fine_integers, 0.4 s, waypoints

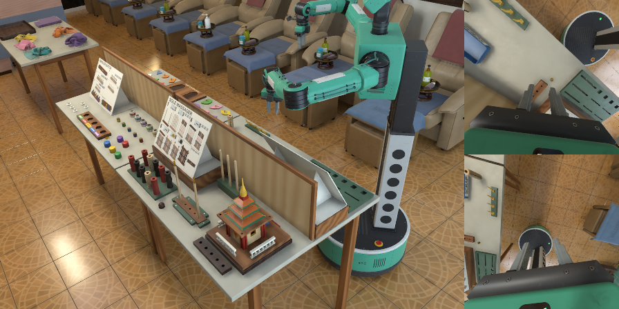R 446 -362 1281, 1 1 -100, -30 -95 -1, 48. L 550 140 1102, -1 1 -100, -98 21 1, 32. Base. Camera 282 2045 2166, 21 -79 -57, -97 -21 -7
44648,-36151,128124,-30976,4812,-92,4827,55004,14023,110155,19681,-24418,-170,3189,0,0,0

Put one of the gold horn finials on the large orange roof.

44659,-36212,128099,-30968,4811,-89,4827,58443,6595,104259,13119,-28521,-41,3189,5,-9,2
